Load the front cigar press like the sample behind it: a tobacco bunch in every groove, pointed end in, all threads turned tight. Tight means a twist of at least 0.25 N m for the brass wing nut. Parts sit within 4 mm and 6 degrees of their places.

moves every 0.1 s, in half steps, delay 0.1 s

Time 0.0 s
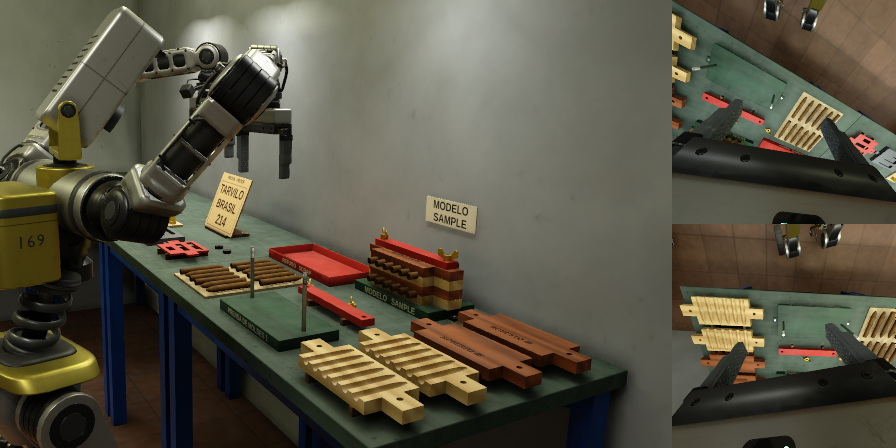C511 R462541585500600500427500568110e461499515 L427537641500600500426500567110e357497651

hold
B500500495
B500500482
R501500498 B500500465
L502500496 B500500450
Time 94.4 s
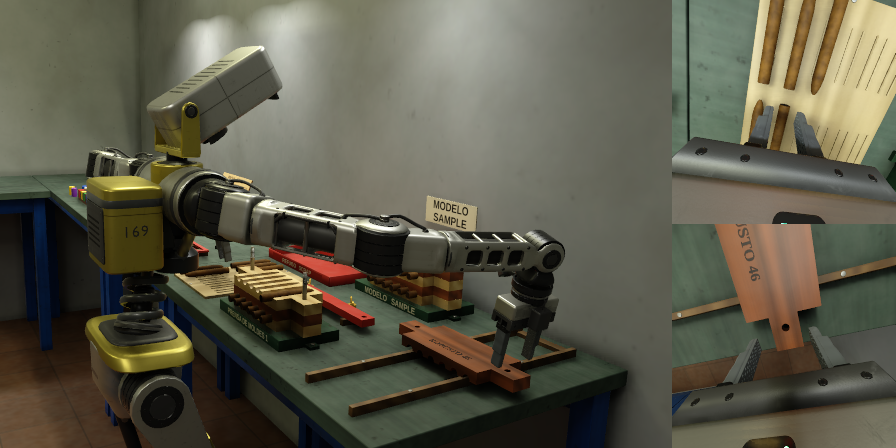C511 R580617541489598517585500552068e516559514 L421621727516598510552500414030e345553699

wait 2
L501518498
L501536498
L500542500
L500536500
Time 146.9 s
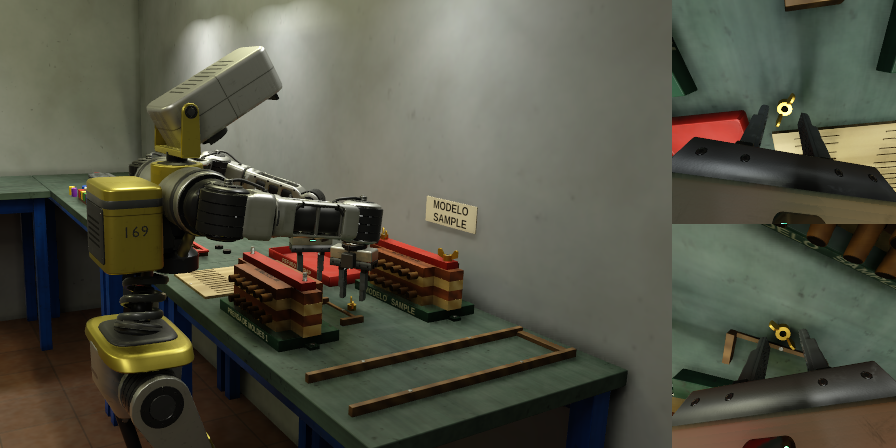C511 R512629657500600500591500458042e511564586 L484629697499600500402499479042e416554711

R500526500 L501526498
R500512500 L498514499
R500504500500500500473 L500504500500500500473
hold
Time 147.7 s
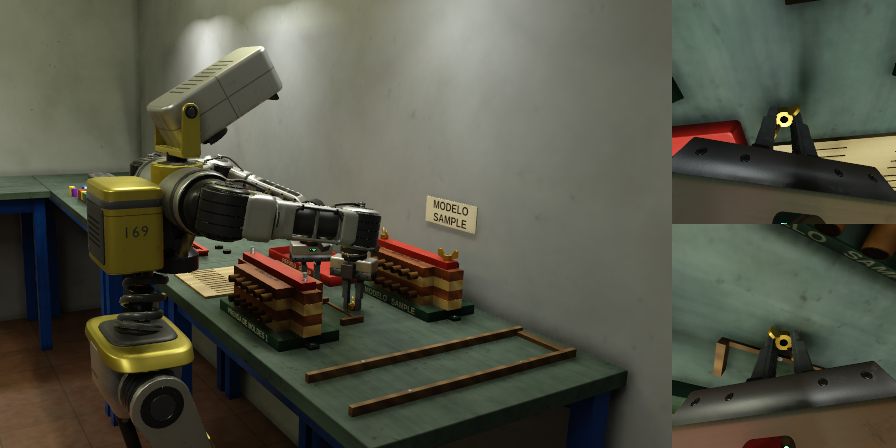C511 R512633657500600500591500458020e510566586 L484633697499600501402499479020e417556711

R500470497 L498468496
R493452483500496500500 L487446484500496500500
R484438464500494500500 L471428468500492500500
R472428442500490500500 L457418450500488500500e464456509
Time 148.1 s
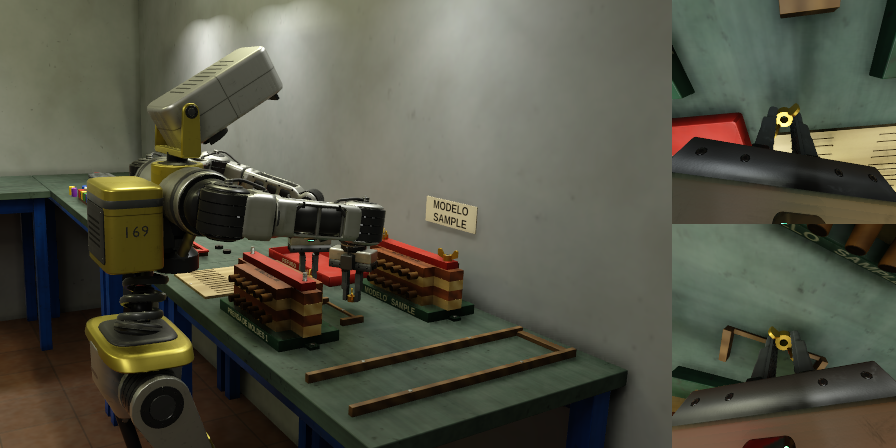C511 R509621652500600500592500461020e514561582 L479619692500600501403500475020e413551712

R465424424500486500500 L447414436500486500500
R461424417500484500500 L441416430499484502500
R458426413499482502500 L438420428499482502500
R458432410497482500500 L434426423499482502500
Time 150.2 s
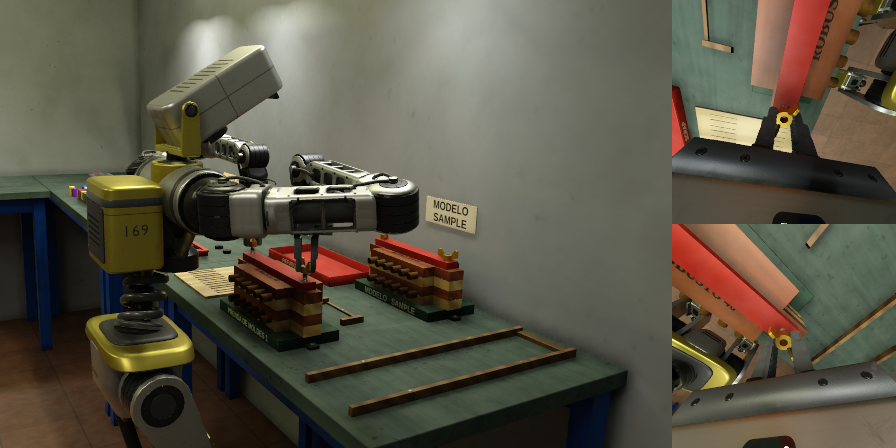C511 R484594599500600500600500495020e523547539 L449595656499600500415500448020e404536712

R500520500 L500516500
R500518500 L502510501
R500512497
hold
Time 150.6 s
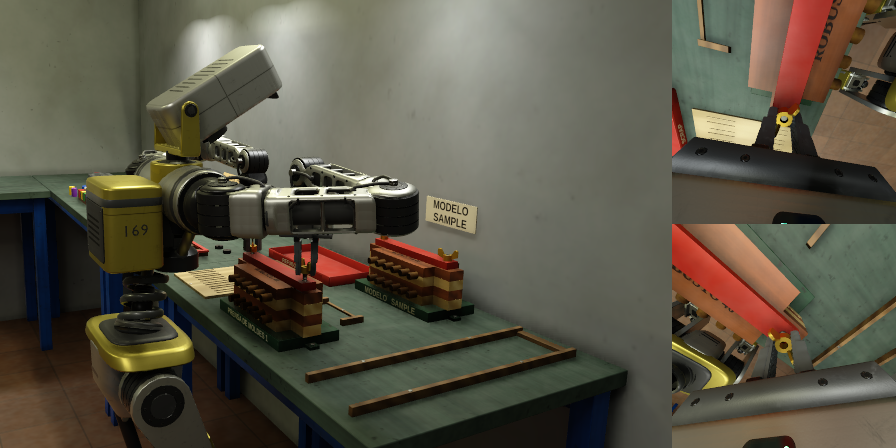C511 R484595600500600501600500495020e523547539 L449596656499600500415500448020e405537713

hold
hold
R500494497
R502480497
R515474496
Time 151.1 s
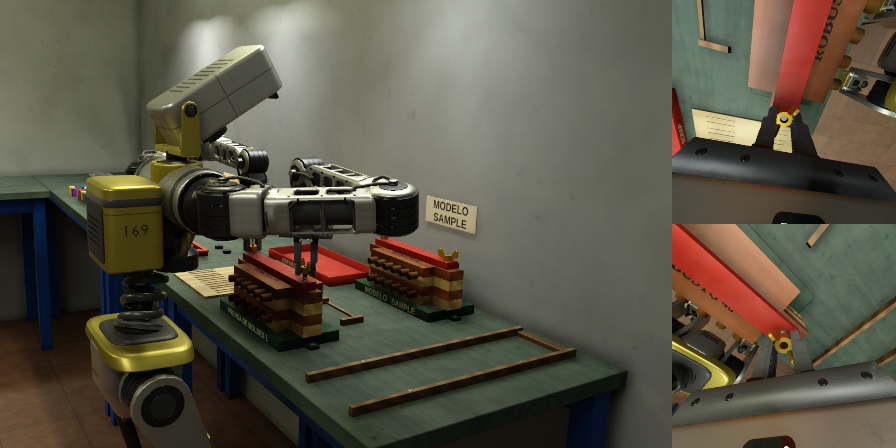C511 R484593599500600500600500495020e523547539 L449596656499600500415500448020e404537713

R527480492
R537488489
R537496489
R523500494501500498500
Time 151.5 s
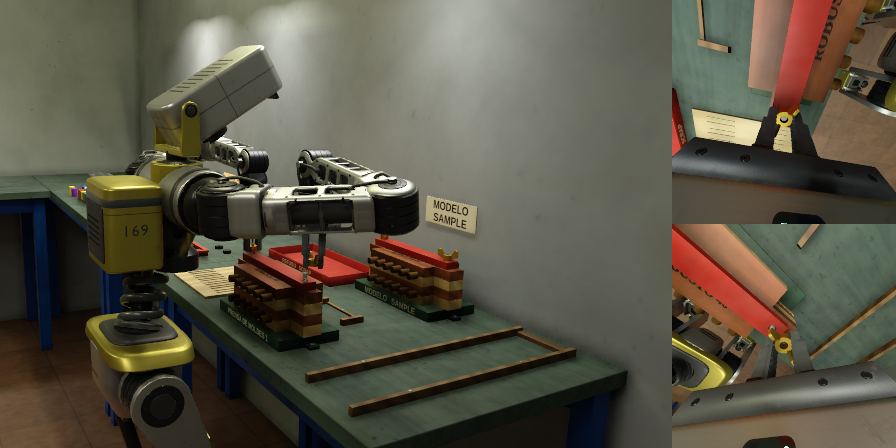C511 R490590597500600500600500495020e522546533 L449596656499600500415500448020e405537713

R508500499
hold
hold
hold
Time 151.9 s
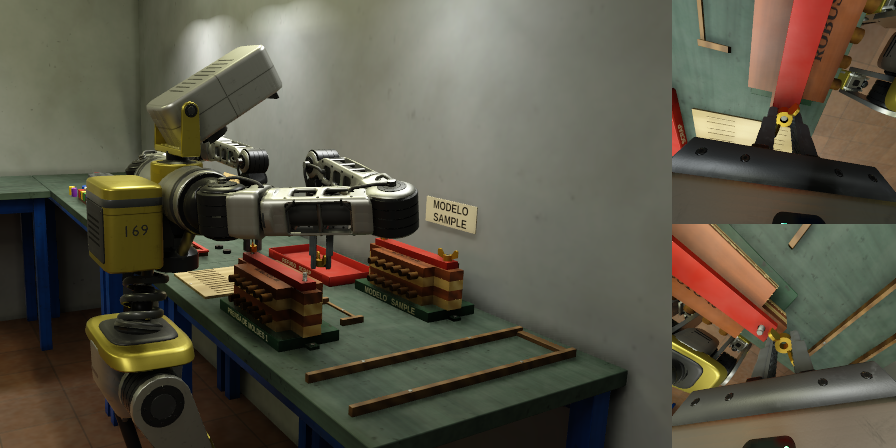C511 R492590597501600501600499495020e522546532 L449596656499600500415500448020e405537713

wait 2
R484502509
R469504517
R464506521
R466506518
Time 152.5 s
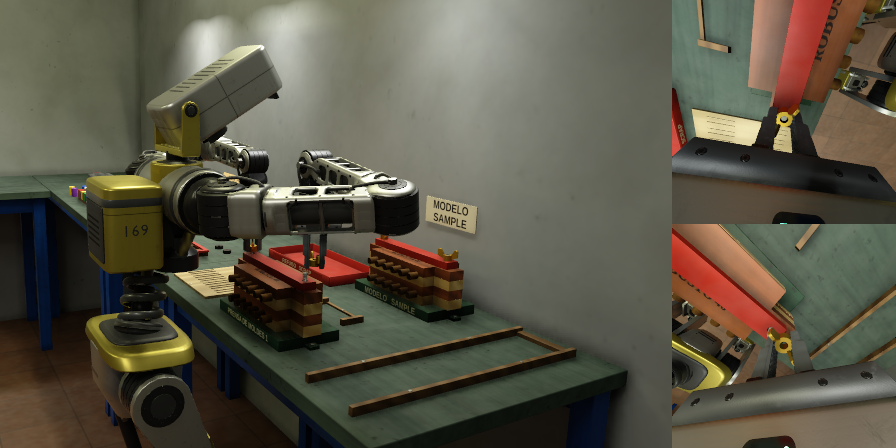C511 R486591600501600500600499495020e523546538 L449596656499600500415500448020e405537713

R479506510
R493510503
R500514500
R502516501
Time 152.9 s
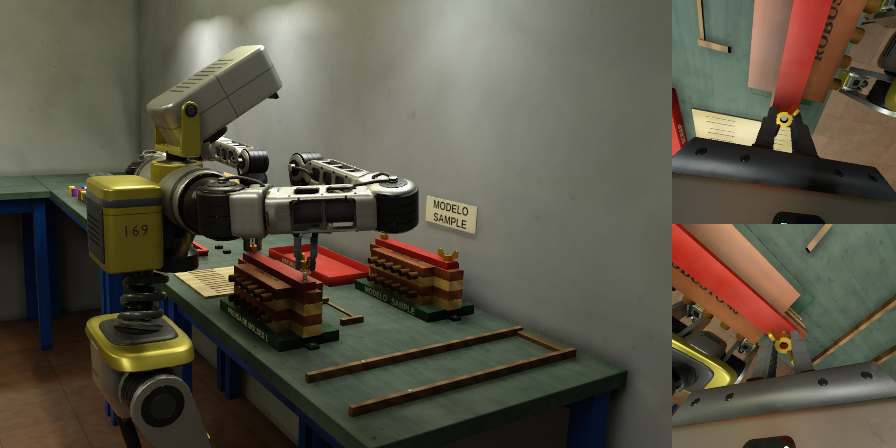C511 R484593601501600500600499495020e523547541 L449596656499600500415499448020e405537713

R502516501
R500514500
R500508500
hold
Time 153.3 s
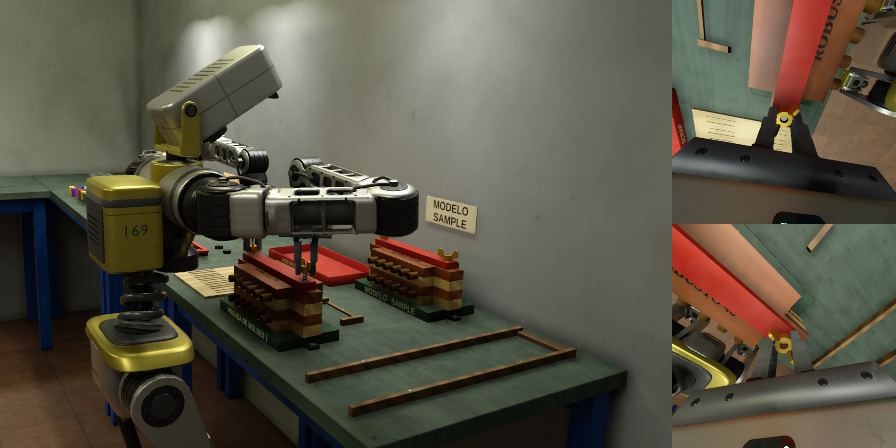C511 R484595601501600501600499495020e523548541 L449596656499600500415500448020e405537713

hold
R500494500
R503480500e498482499
R518474495
R531480490
R537488489
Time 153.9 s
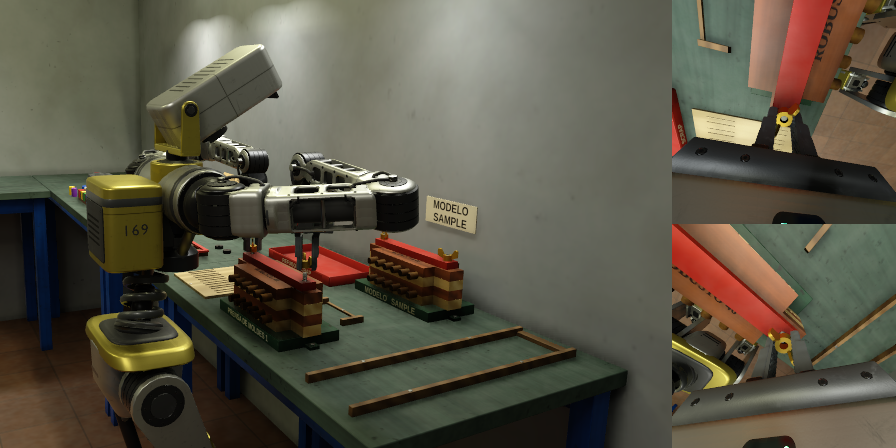C511 R486591600501600501600500495020e523545538 L449596656499600500415500448020e405537713

R534496490
R522500493
hold
hold
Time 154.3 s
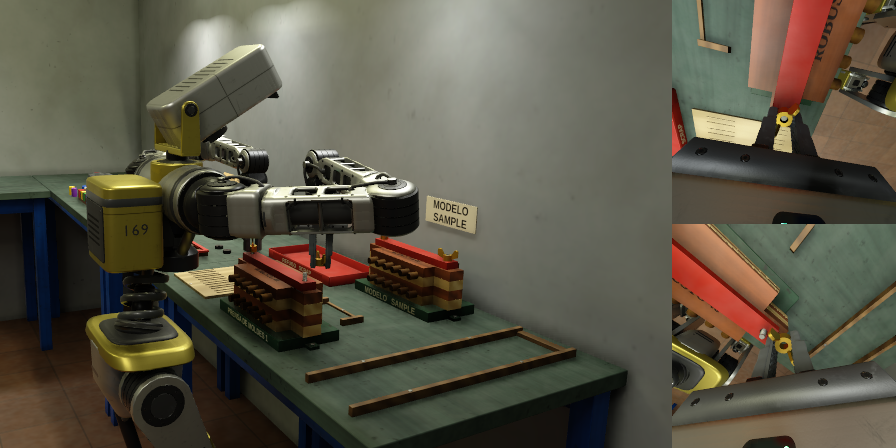C511 R492591598500600501600500495020e522546533 L449596656499600500415500448020e405537713

R500500500
hold
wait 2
R484502506
R469504510
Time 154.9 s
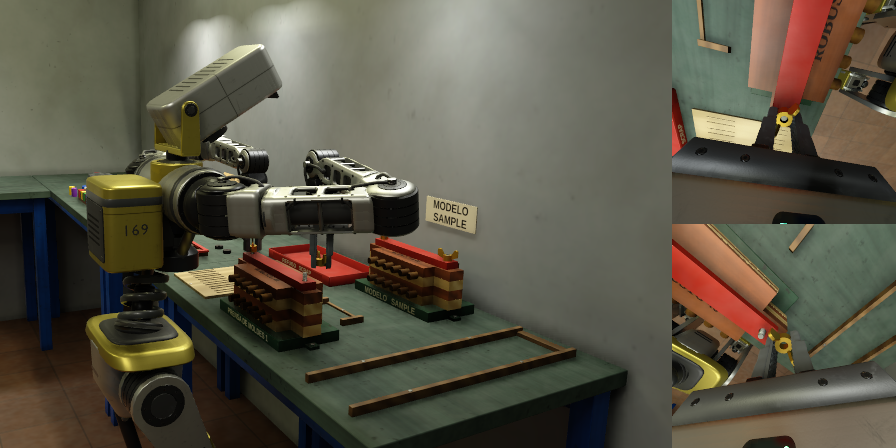C511 R491591599500600501600500495020e523546535 L449596656499600500415499448020e405537713

R463504511
R468504512
R480508508
R493510503
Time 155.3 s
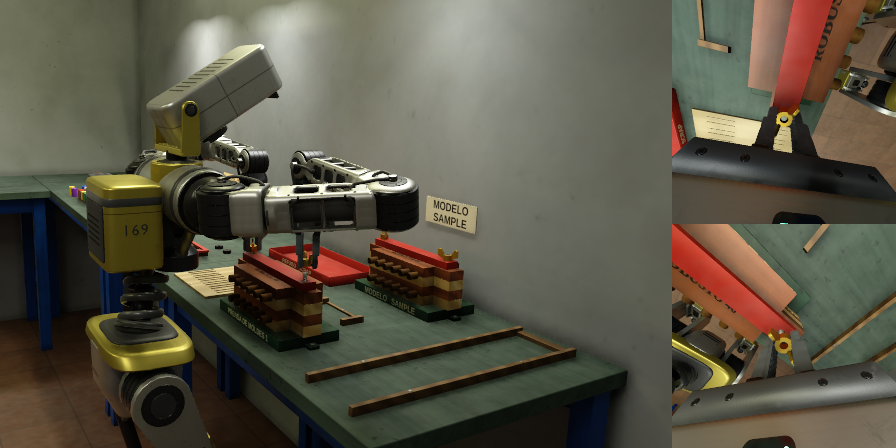C511 R484592601501600500600499495020e523546541 L449596656499600500415499448020e405537713

R500514500
R500516500
R500516500
R500514500
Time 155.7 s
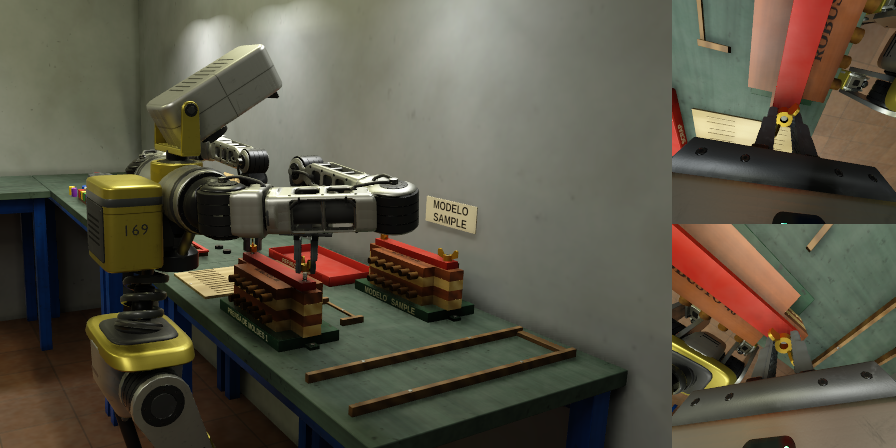C511 R484595601500600500600500495020e523548541 L449596656499600500415499448020e405537713

R502510501
hold
hold
R502492501
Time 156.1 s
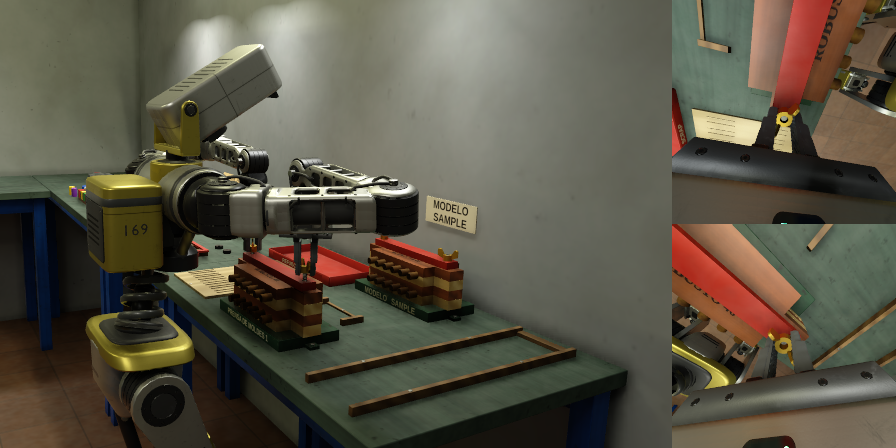C511 R484595601500600501600500495020e523548541 L449596656499600500415500448020e405537713

R503478500
R515474496
R530480492
R537488489
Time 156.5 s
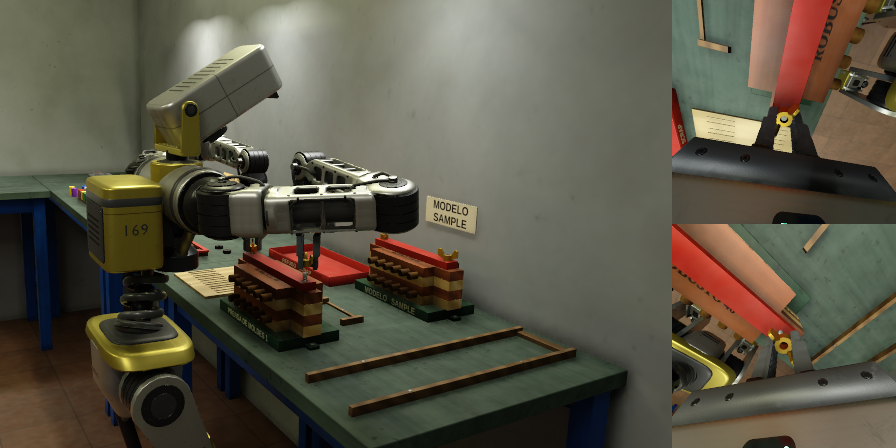C511 R487591600500600501600500495020e523546538 L449596656499600500415499448020e405537713

R537496489
R525500493
hold
hold
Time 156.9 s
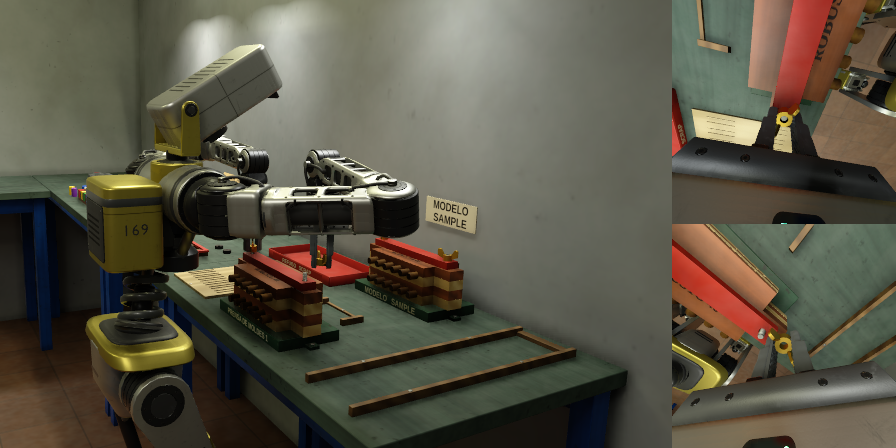C511 R492590598500600501600500495020e522546533 L449596656499600500415499448020e405537713

hold
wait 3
R483504503506500499500
R467508506512500501500
R463510508512500501500
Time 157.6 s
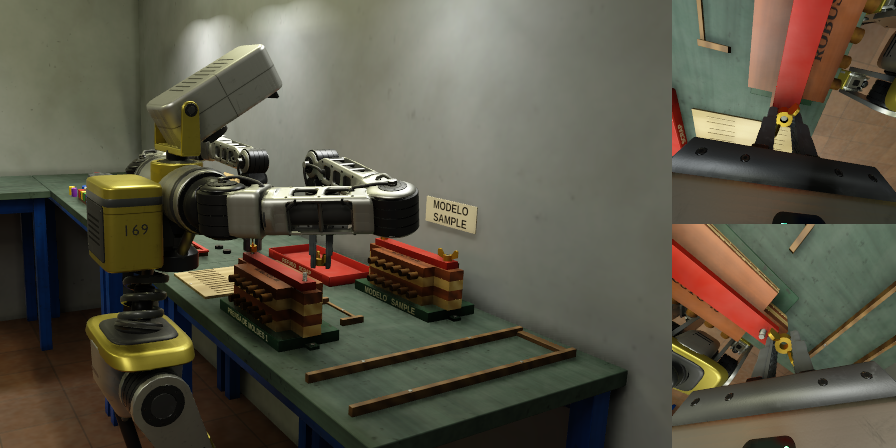C511 R489591599501600503600499495020e522547534 L449596656499600500415499448020e405537713

R467512509512500501500
R479514505
R492514501
R497510500e500498500
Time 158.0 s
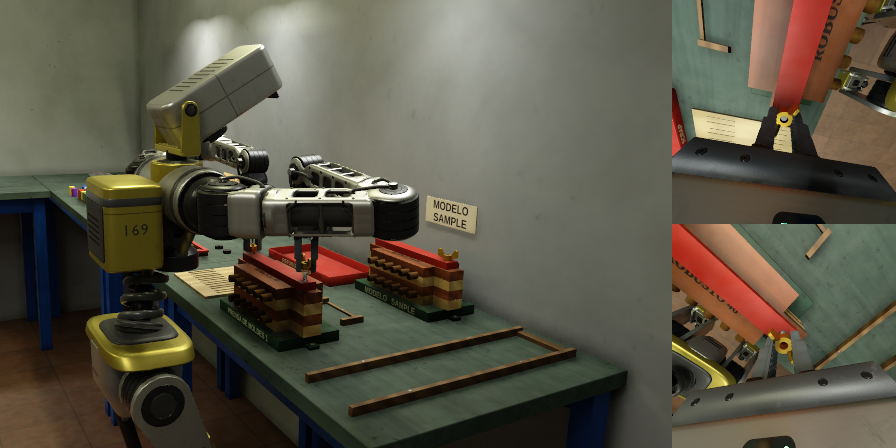C511 R484594600501600510600500495020e523549535 L449596656499600500415499448020e405537713

hold
hold
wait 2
R503500500
R503502500
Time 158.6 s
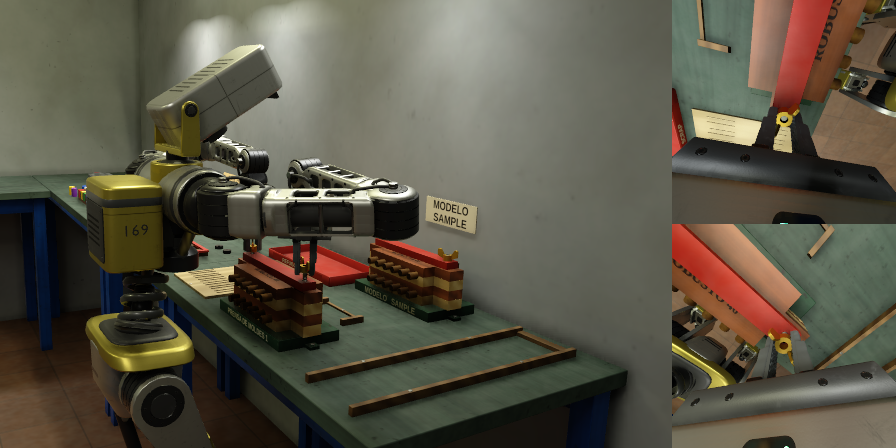C511 R483595600500600510600500495020e523548534 L449596656499600500415499448020e405537713

hold
hold
hold
R500502500
R500504500
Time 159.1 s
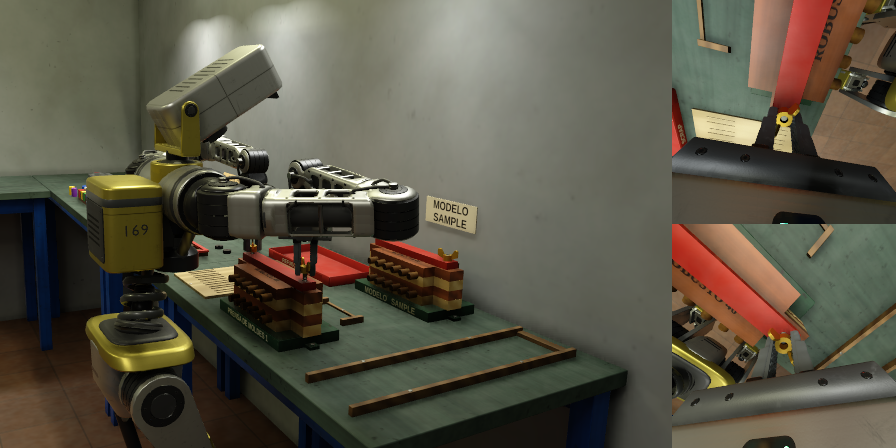C511 R484595600501600510600500495020e523548534 L449596656499600500415499448020e405537713

R500504500
hold
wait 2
R500504500
R500506500
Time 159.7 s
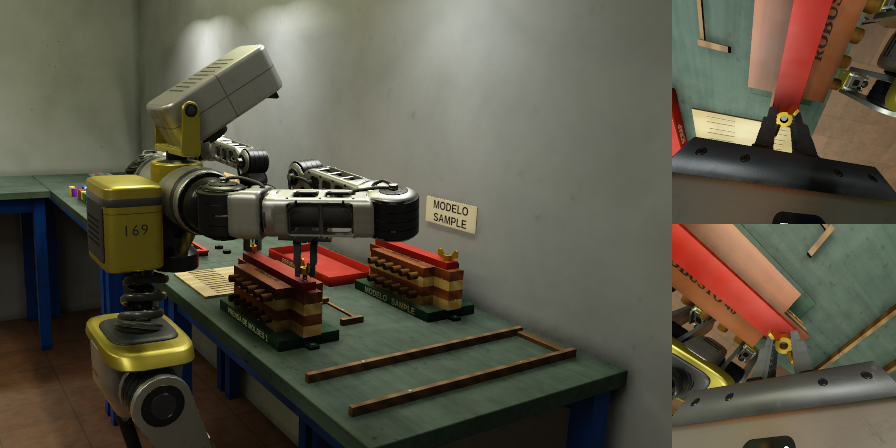C511 R484596600501600510600500495020e523549534 L449596656499600500415499448020e405537713

hold
hold
hold
R502506501
R502510501
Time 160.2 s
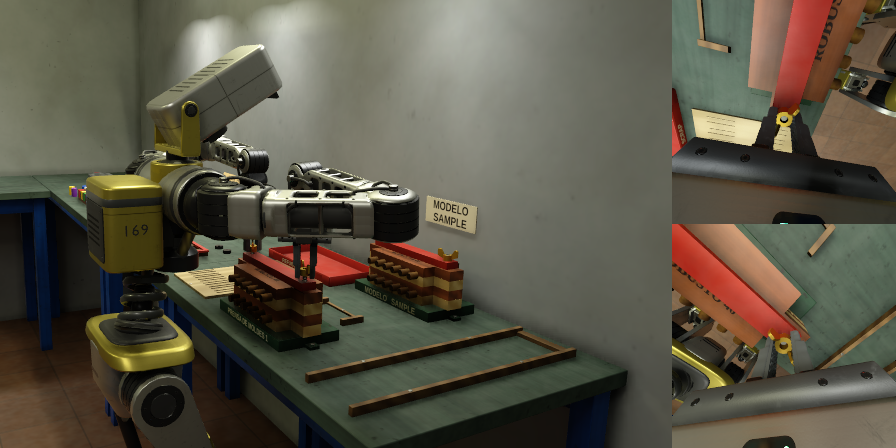C511 R483597600501600510600500495020e523549534 L449596656499600500415499448020e405537713

R500508500
R500502500
hold
hold
R500500500501500498540 L500502500500500500540
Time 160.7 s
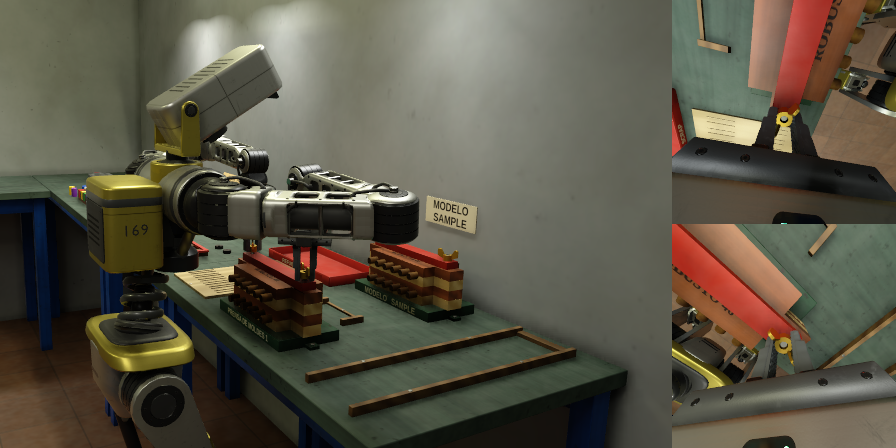C511 R483598600500600510600500495020e523550534 L449596656499600500415499448020e405537713

hold
hold
L500500500
R507496505494500501500 L503500509
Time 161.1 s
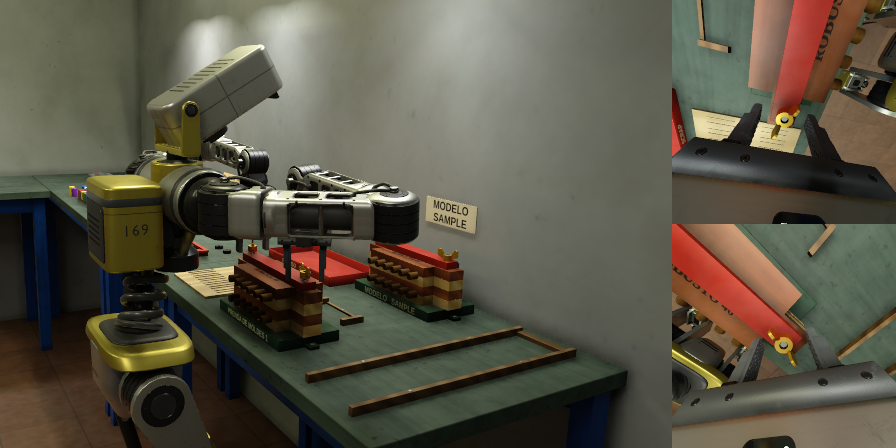C511 R483598600501599510600499495060e523550534 L449597656499600500415500448060e405537713

R519490511483500503500 L507498525
R525488520482498502500 L510498538501498498500
R522494532490492500500 L511500544501496498500
R527498531497488500500 L519500540500494500500
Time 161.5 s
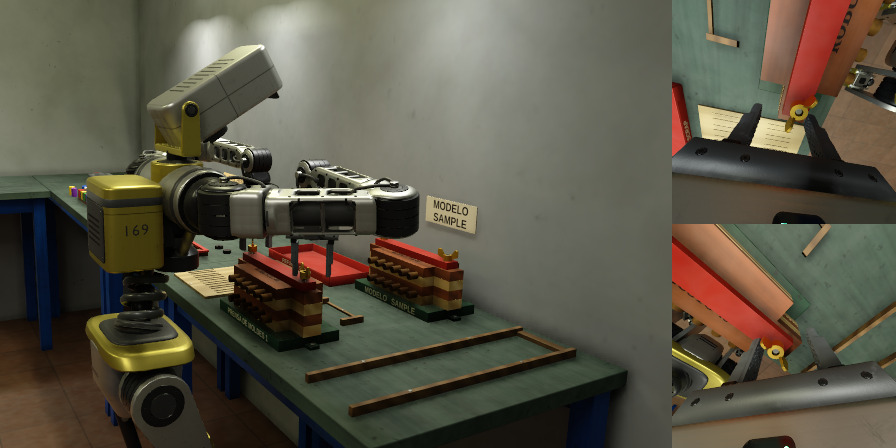C511 R489596605499600500600501499060e523548542 L452596665500600501416500446060e400539714

R538500519500486500500 L531500529500492500500
R540500501501486498500 L538500512500492500500
R536500484501486498500 L539500493500494500500e537488492
R528502471500488500500 L536500476500494500500
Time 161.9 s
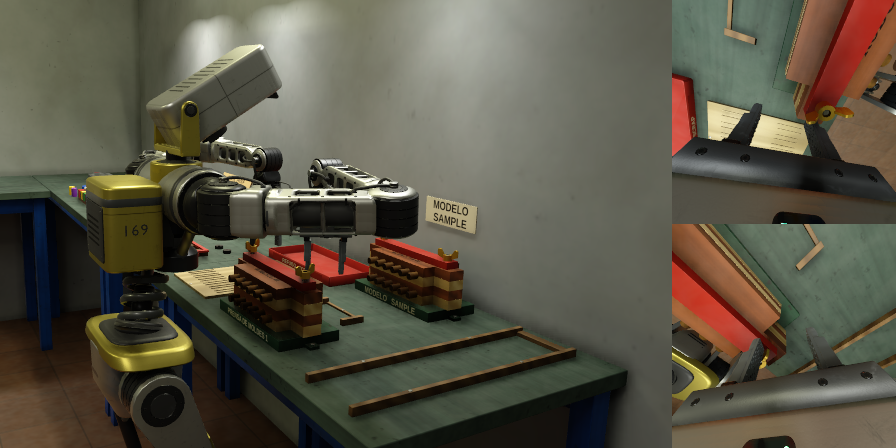C511 R495596605500600500600500508060e523549539 L458596667499600500418500443060e404538713

R517502465500488500500 L530498467501492498500
R502500462500486500500 L518498464501492498500
R490500462500486500500 L501500460500494500500
R476500468500486500500 L480500462500494500500
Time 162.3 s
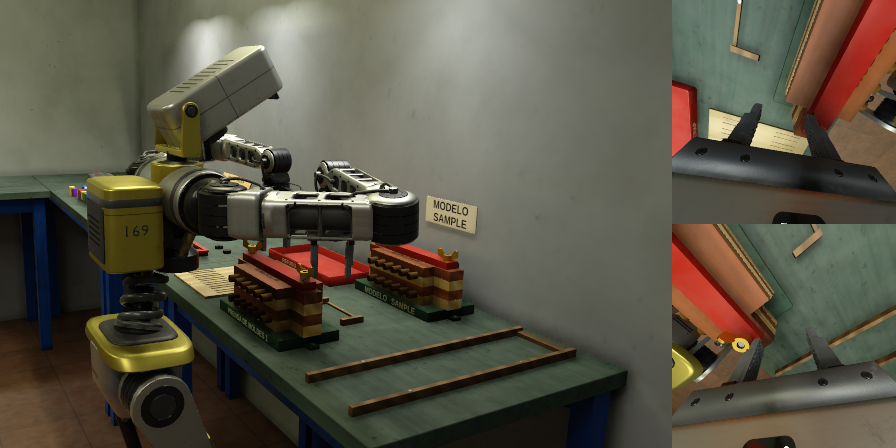C511 R497596597500600500598500518060e522550530 L462596659500600501421500439060e412537711

R461500483500486500500 L465500470498492499500
R456500501500486500500 L459500486498492499500
R457500519500486500500e507488542 L458500507499492502500
R467500533499486502500e507492556 L461500524499494502500
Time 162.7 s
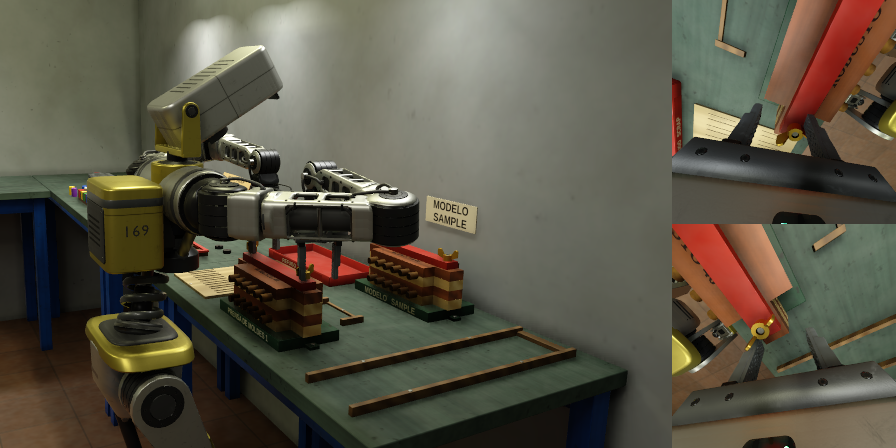C511 R488596598500600500596500529060e523549534 L453596657500600500425500433060e408537712

R476500542499486502500e505498559 L466500532500494500500
R488500545500486500500 L475500539500494500500
R502498546500486500500 L494500544502494501500
R517498541502488501500 L515500542502494501500
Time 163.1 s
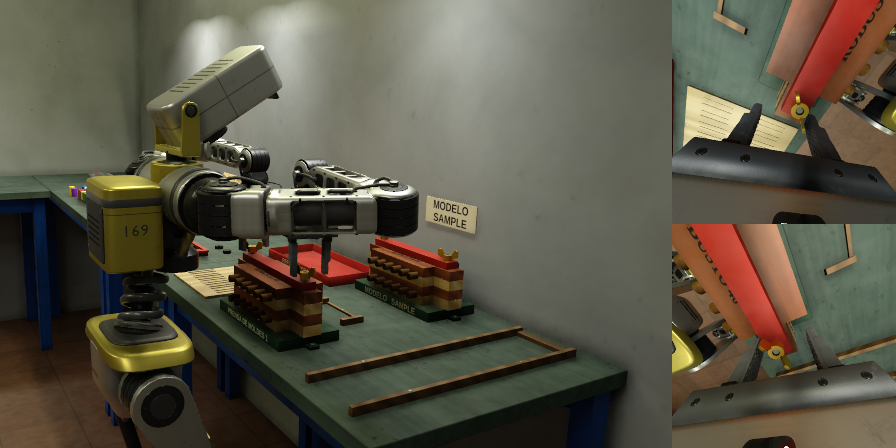C511 R486596606500600500592500539060e524549545 L449596664500600500428500430060e397539714

R533500530502488501500 L532500534500494500500
R541502511500488500500 L538500519500492500500
R540500491500486500500 L540500499500492500500
R533500477501486498500 L538500480500494500500e548486490
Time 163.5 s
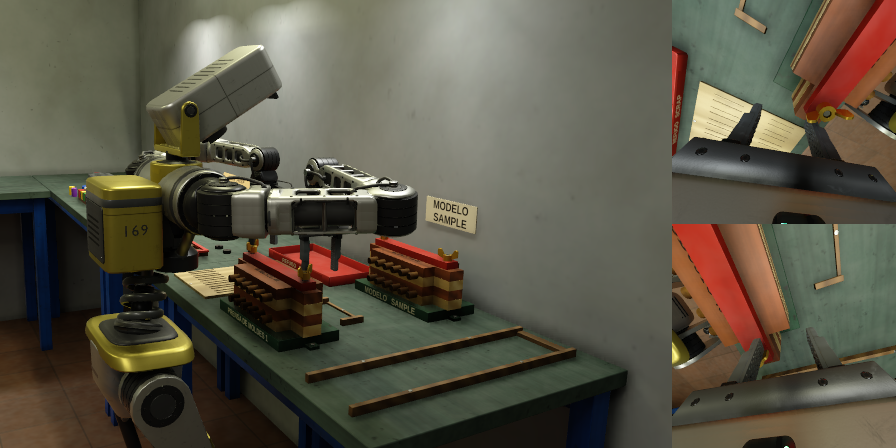C511 R493596609499600500588501548060e524549544 L456596668500600500432500427060e401539714

R526500469501486498500 L533500470500494500500
R514500466500486500500 L521500466501492498500
R497500462500486500500 L503500461500492500500
R479500464500486500500 L484500460500494500500
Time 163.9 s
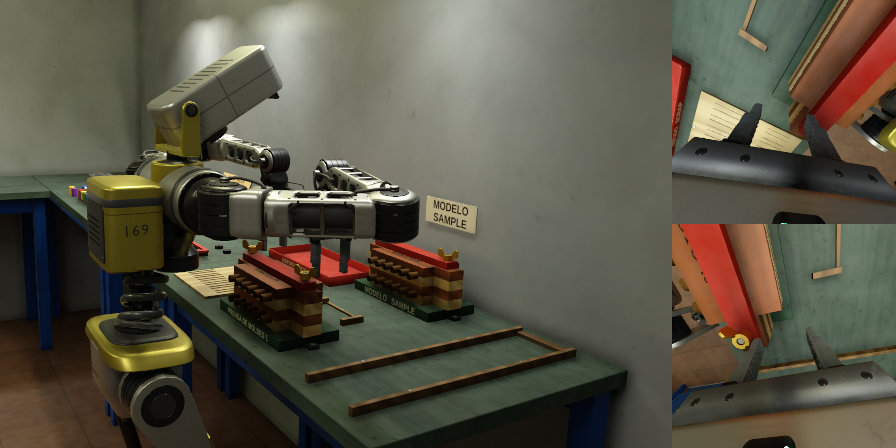C511 R496596602500600500583500556060e523550535 L461596661500600500436500423060e410537711

R465500473500486500500 L470500467500494500500
R459502489497486500500 L461500483500492500500
R457500509497486500500 L456498504500492500500
R458500525500488500500 L457500519497494500500
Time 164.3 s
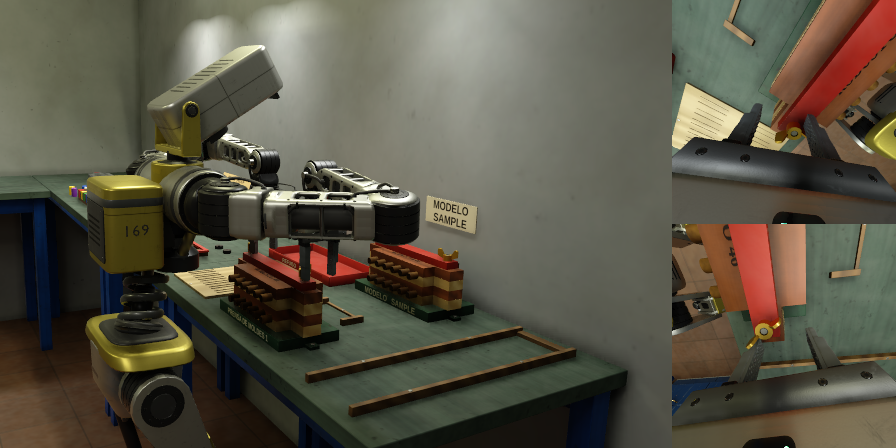C511 R487596600500600500575500566060e523550538 L452596658500600501441501420060e407536712

R463500533500488500500 L461500529499494502500
R474500538499486502500 L470500535500494500500
R492498546502486501500e499492543 L490500542500494500500
R512500542502488501500 L512500542500494500500
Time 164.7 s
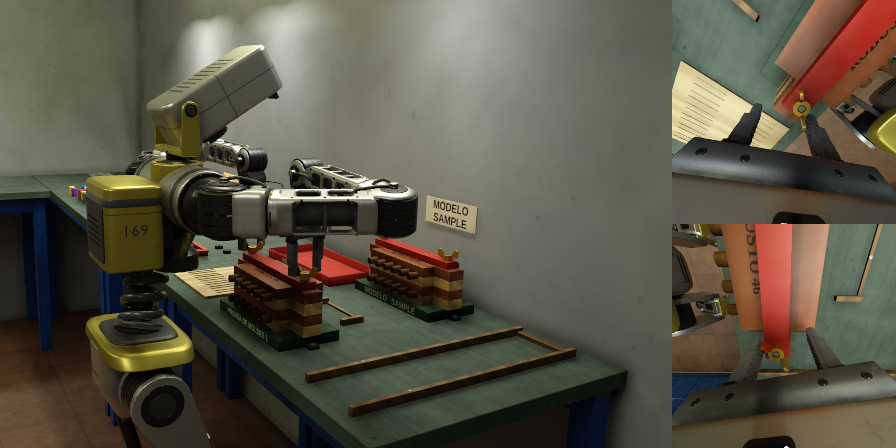C511 R483596609500600500568500573060e523549549 L448596666500600500444500417060e395539714

R526500535500488500500 L528500537502494501500
R534500521500486500500 L537500521502492501500
R538500502500486500500 L540500501500492500500e535488495
R537500485500488500500 L540500484500494500500
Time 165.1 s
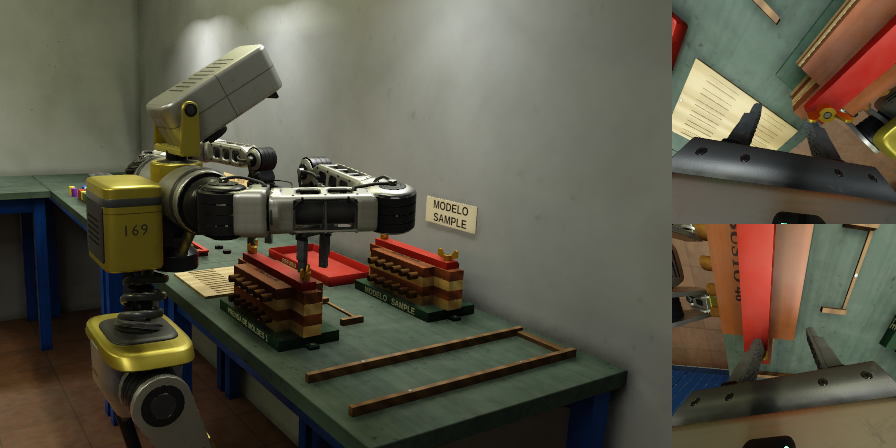C511 R490596612499600499561501579060e523549549 L454596669499600500449500414060e398539714

R533500477501488498500 L537500475500494500500
R523500470501486498500 L526500469500492500500
R506500460500486500500 L506500460501492498500
R487500459500486500500 L487500459500492497500
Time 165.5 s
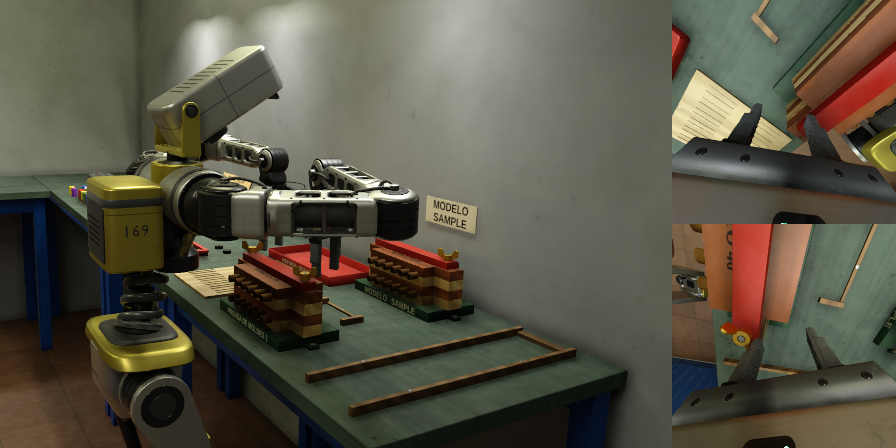C511 R494596606500600500553500585060e523550540 L460596663499600501453500412060e408537712

R471500465500486500500 L471498465498494499500
R462500478499486502500 L462500478499494502500
R457500499499486502500 L458500497500492500500
R454500514498486499500 L456500514500492500500
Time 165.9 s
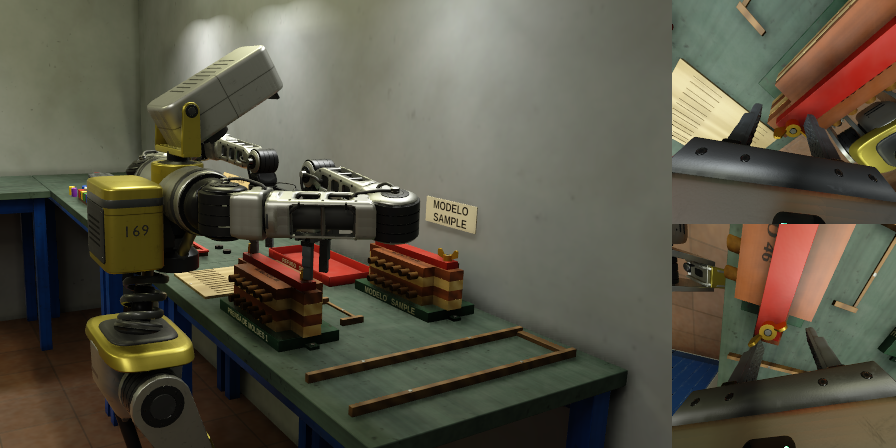C511 R487596602499600500544500590060e523550540 L453596658500600500458500409060e405537712

R454500521500488500500 L457500524499494502500
R464500531500488500500 L467500533499494502500
R481500541500486500500 L488500542502494501500
R504500544500486500500 L508500545502494501500e474504502
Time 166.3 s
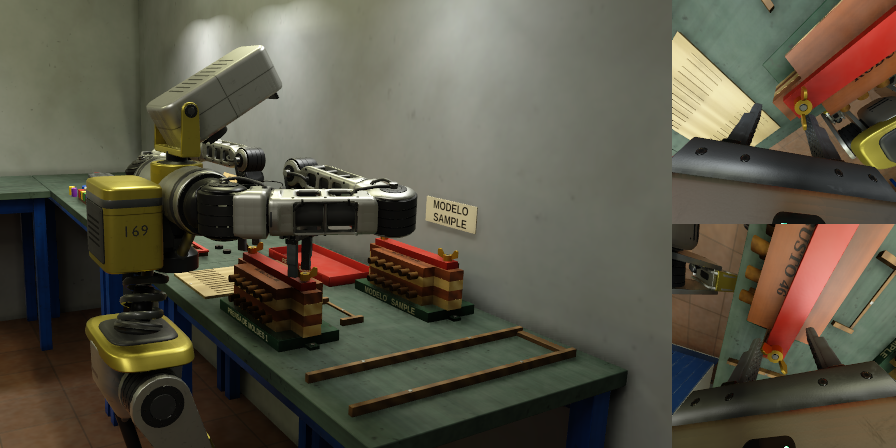C511 R480596609500600500533500595060e523550552 L446596666500600500463500407060e393539714

R519500540500488500500 L525502537500494500500e492500501
R529500528502488501500 L534500524500494500500e516496499
R535500510502486501500 L538500505500494500500e534492497
R539500493500486500500 L540500489500492500500
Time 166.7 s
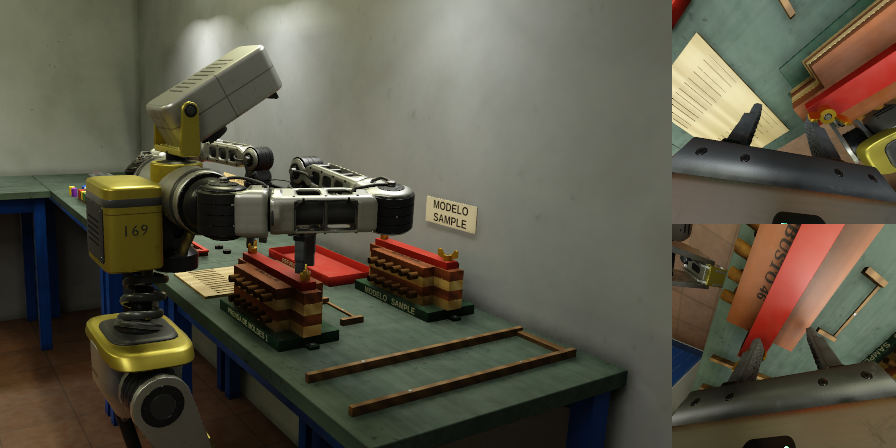C511 R485596614500600500524500597060e523550553 L452596670499600500467500406060e396538714

R539500486500486500500 L541500480501492498500
R530500477500486500500 L529500472501492498500
R515502464500488500500 L510500461500492500500
R495500458500488500500 L491500457500494500500
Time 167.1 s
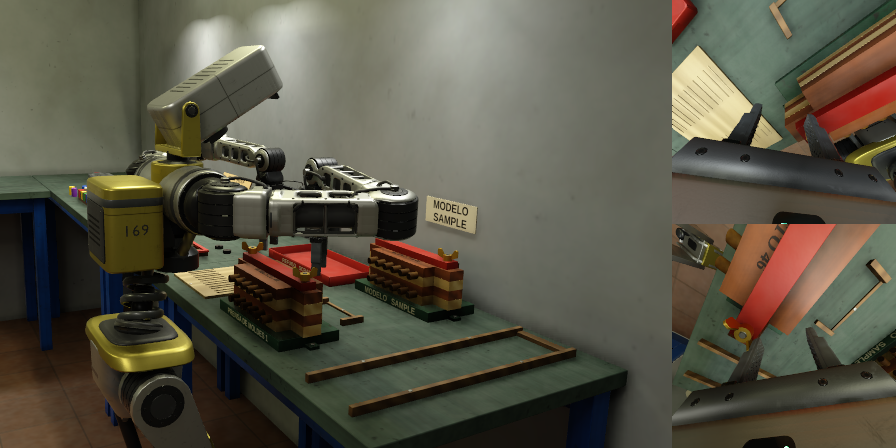C511 R491596609499600500514500599059e524551545 L458596664499600500472500404059e405537712

R480500459500486500500 L475500463500494500500
R466500469498486499500e500492493 L464500475500494500500
R457500485498486499500e501488513 L457498492498492499500
R452500498500486500500e499496533 L455500508498492499500
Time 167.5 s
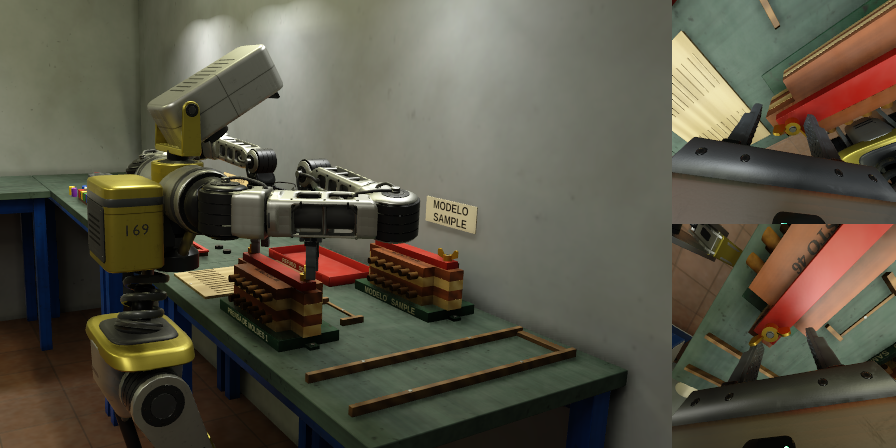C511 R485596603500600500504500600060e524550543 L451596659500600500478500403060e403536713

R450500509499486502500e500500542 L453500518499494502500
R466500500499468502500 L468500507499476502500
R493500475500438500500 L488500479500440500500
R519498469500418500504 L511498466502416501504e543476491
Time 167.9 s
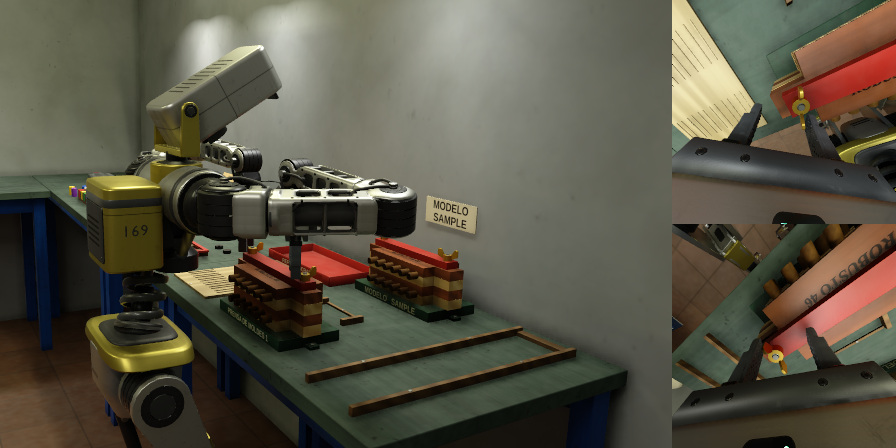C511 R478596602500600500476500597060e524551546 L444596659500600500501500400060e397537713

R533500484500410500500 L529500476502410501500e546476490
R529500501500430500500 L529500493500430500500e529484493
R513500502500466500500 L514500500498466499500
R503500500
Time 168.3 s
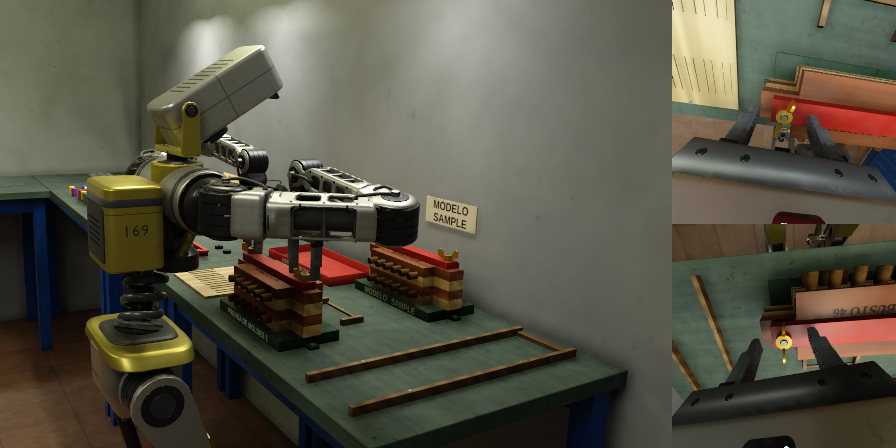C511 R483596600500600500433500574064e523552540 L449596656500600500548500413064e404533712

hold
hold
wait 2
R500502500498494499500 L500502500500494500500
R500504500498486499500 L500504500500488500500
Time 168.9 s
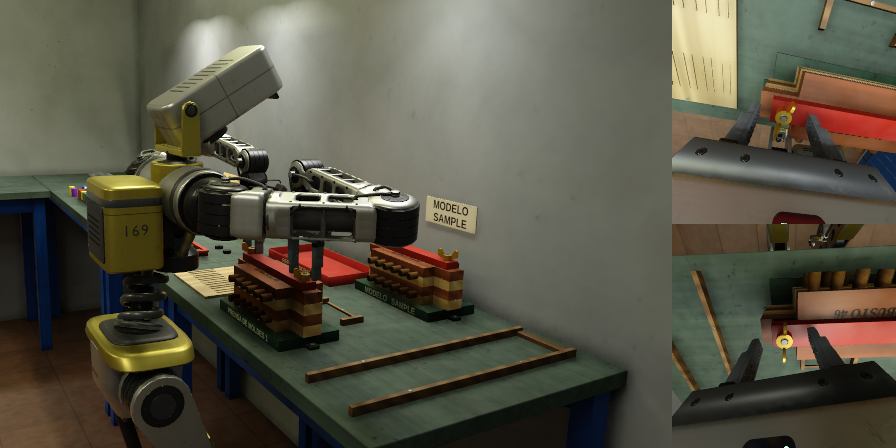C511 R483596599500600500431500573064e523552541 L449596656500600500550500413064e404533712

R500504500500478500500 L500504500499480502500
R500506500500470500500 L498506499499474502500
R500506500500474500500 L500506500500478500500
R500504500500482500500 L500504500500486500500
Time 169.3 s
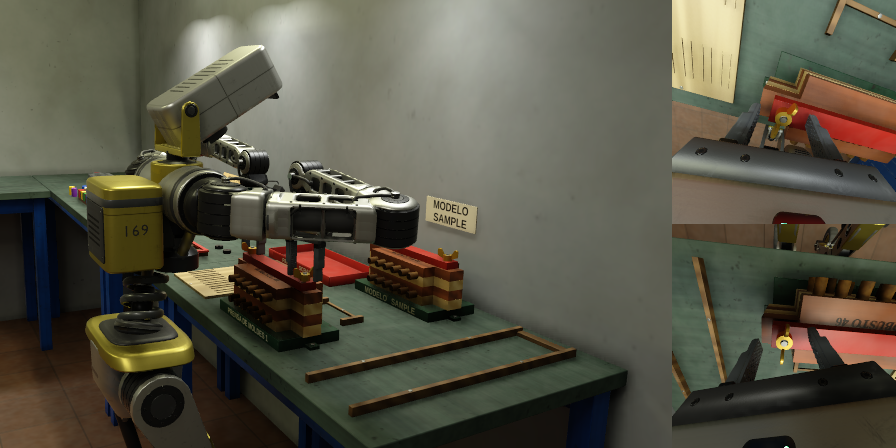C511 R483597599500600499420501560064e523554541 L449597656500600499562500422064e404534712

L500500500500492500500
R500500500500498500460 L500500500500498500460
R500500500500500500460 L500500500500500500460
R500500500500500500460 L500500500500500500465
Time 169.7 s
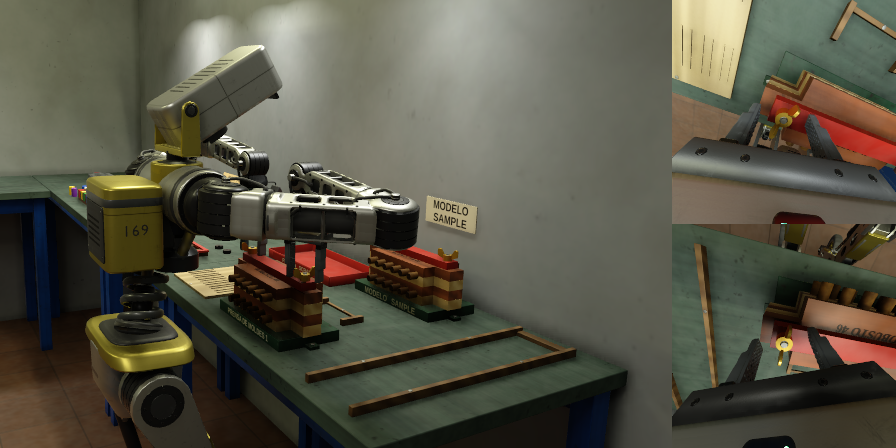C511 R483598599500600500417501555028e523554541 L449598656500600499566500425023e404534712

R500500500500500500487
hold
hold
R500500500500502500494 L500500500500502500500
R500500500500512500500 L500500500500512500500
